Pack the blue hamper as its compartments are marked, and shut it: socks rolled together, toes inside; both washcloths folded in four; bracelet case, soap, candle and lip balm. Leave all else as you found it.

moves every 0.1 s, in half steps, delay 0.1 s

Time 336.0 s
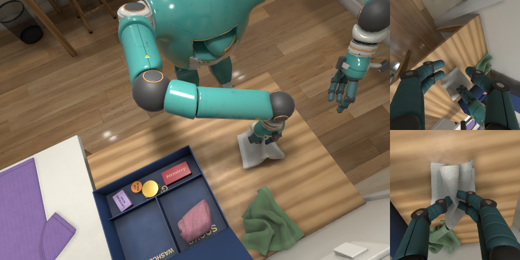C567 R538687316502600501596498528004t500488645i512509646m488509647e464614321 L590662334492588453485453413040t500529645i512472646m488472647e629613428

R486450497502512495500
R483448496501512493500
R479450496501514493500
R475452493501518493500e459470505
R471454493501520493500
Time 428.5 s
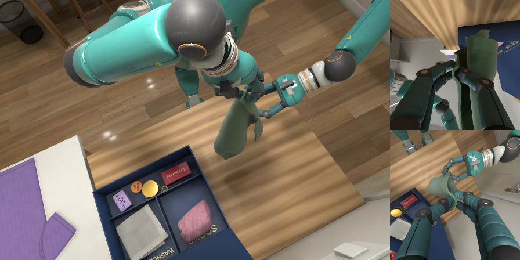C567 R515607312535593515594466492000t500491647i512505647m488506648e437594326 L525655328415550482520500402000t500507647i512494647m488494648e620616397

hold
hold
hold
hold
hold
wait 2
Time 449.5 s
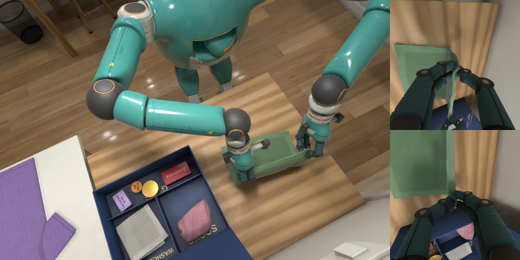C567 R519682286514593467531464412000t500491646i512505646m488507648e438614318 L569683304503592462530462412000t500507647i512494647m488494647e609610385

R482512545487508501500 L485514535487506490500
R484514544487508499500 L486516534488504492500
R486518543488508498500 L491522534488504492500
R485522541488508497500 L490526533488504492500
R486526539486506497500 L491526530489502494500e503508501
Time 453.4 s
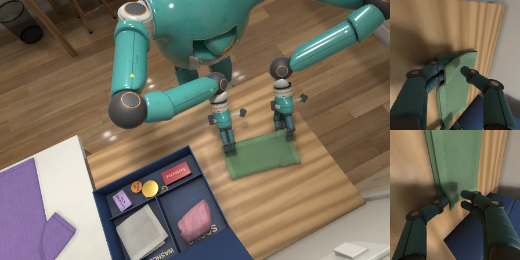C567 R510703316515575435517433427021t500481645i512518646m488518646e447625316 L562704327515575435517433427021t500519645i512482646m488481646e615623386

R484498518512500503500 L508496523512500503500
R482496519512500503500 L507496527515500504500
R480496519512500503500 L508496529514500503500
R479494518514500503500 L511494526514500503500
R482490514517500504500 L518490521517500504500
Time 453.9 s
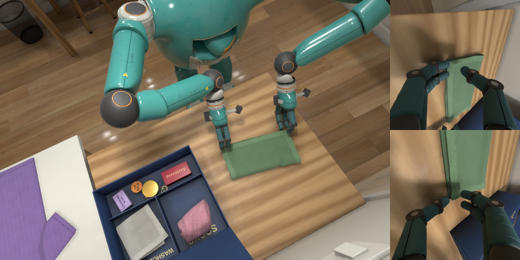C567 R505703321513581443519442421021t500481645i512518646m488518646e442624316 L564703334513581443518442421021t500519645i512482646m488481646e617620391

R489482509515500504500 L517484514517500504500e507466525
R497474503512502503500e487470506 L514478507512500503500
R503472501510502502500 L512472503507500501500
R506468499507500501500 L513468501507500501500
R506474499507500501500 L511474500507500501500
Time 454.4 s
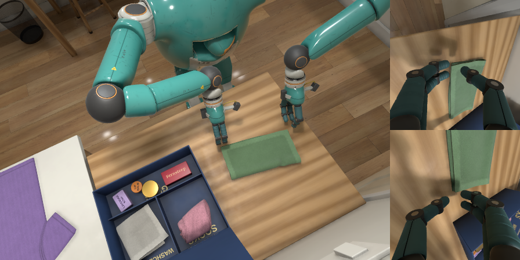C567 R503698323510588454520453414021t500481645i512518646m488518646e437617317 L568698337510588453520452414021t500519645i512482646m488481646e619613397

R504480500505500502500 L506480499504500500500
R503488501 L504488498
R502496499 L502494499
hold
hold
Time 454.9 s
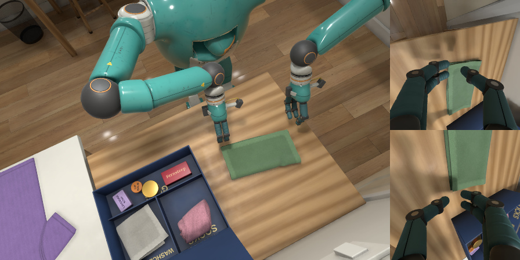C567 R504693323509590457520456412021t500481645i512518646m488518646e436614318 L570694337510590457520456413021t500519645i512482646m488481646e620610400

hold
R503494497503494501500t500490500i500509500m500509500 L503496501501500502500t500509500i500491500m500491500
R510488493505486502500t500482500i500518500m500518500 L507490501503500501500t500517500i500483500m500483500
R518482490505478502500 L511482504503500503500t500519500i500482500m500482500
R521478489508472503500t500490500i500511500m500511500 L513478505505500502500t500513500i500487500e504484520
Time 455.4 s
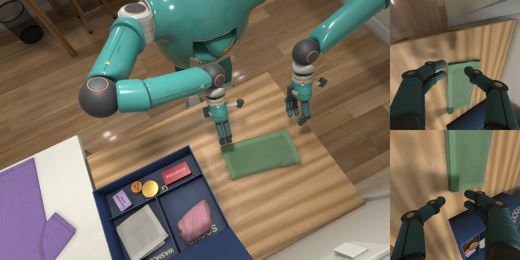C567 R506692322511591460527459413043t500469645i512529646m488529647e435614318 L571692338509590458520457412041t500530646i512472647m488471647e620609402

R520476487511470504500 L516476506505498502500e506482524
R520478487511468504500 L513476505503498503500
R523482488509468505500 L514480507505500502500
R525482487509470505500 L516476506505500502500
R523486488509470507500 L514476507504500505500
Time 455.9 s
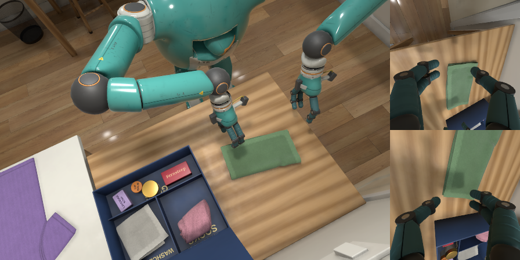C567 R512686319517595473553468422056t500463645i512536646m488536646e432611319 L574686340507592462522461410059t500539646i512462646m488463646e622606408

R521490489509468505500 L514478507504500505500
R523494488507468506500e510500498 L514478507505498502500
R523498488505470507500e523498499 L514476507505498502500
R526498489503470507500 L515476509505500502500
R525498492503468507500 L515478509505500502500
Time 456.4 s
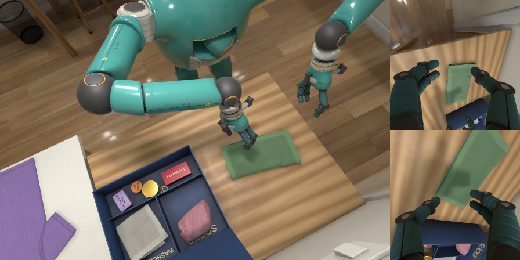C567 R518684316517597484576477439056t500463645i512536646m488536646e435611319 L578679342504594466524466409060t500539646i512462646m488463646e624604414

R525498492503468507500 L514478507503498503500
R524498490501468508500 L514478507503498503500
R526498489501468508500 L515478509503498503500
R527498491501468508500 L516478511503496501500
R525498492501468508500 L513478510501496502500
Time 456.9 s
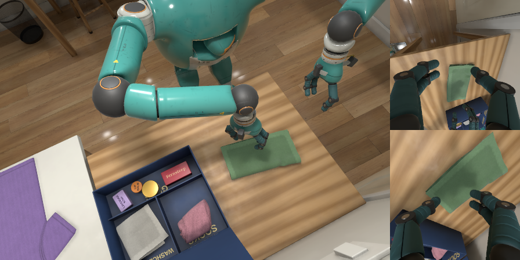C567 R525683314513599492592485465056t500463645i512536646m488536646e443613318 L582673344502595469526470408060t500539646i512462646m488463646e625604420

R525498492503470507500 L513478510501496502500
R527498491503470507500 L514478512503496501500
R527500491501468508500 L514478512503498503500
R527500493501468508500e544502505 L515478509502498504500
R525500493501470508500 L515478509501496502500
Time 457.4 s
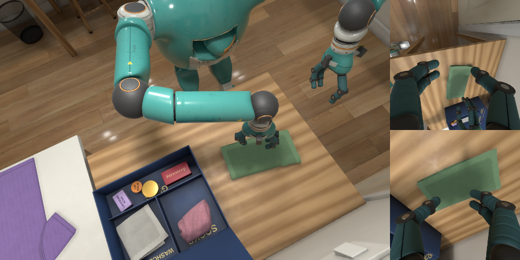C567 R532683311507600497600493494056t500463645i512536646m488536646e453616318 L586667347501596471529472409060t500539646i512462646m488463646e626604426

R527498493501470508500 L514478512503496501500
R525500493503470507500 L512480512
R521502493502474506500 L511484510501498502500
R515500496500482504500 L509488505501498502500
L503494503
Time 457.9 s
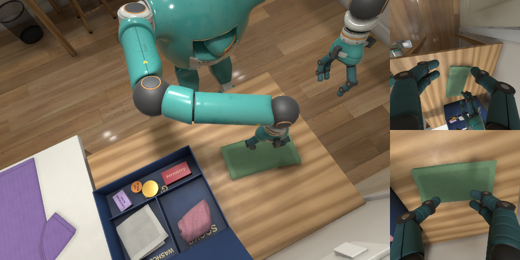C567 R538683310500600501598500520056t500463645i512536646m488536646e464618320 L589662350500596472532474409060t500539646i512462646m488463646e627605431

R502500499500498500500
L500500500
R500500500
hold
hold
R500514500
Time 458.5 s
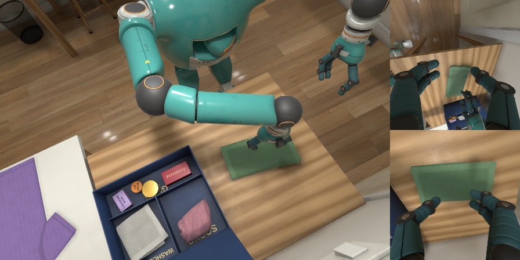C567 R539683310500600501598500522056t500463645i512536646m488536646e466618320 L589661350500596472532474409060t500539646i512462646m488463646e627605431

R500530500
R498548501
R498558501500498500500e501520497
R498564501e501526497
R498562501e503532497
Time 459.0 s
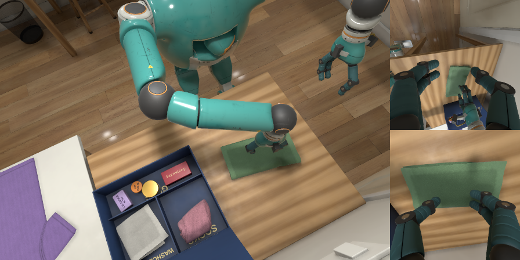C567 R539694310499600501597500523056t500463645i512536646m488536646e466623320 L589661350500596472532474409060t500539646i512462646m488463646e627605431

R498552501
R500534500
R499518503
hold
R500500500
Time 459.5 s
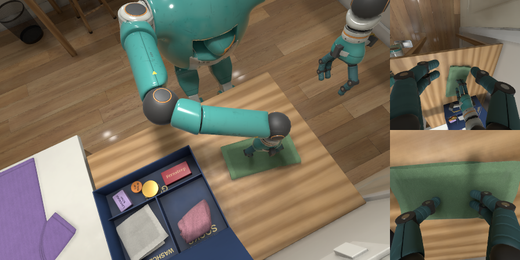C567 R539704310499600501597500523056t500463645i512536646m488536646e467629319 L589661350500596472532474409060t500539646i512462646m488463646e627605431

hold
R499502498
R500510500
R500516500
R500514500
R500508500
R500506500
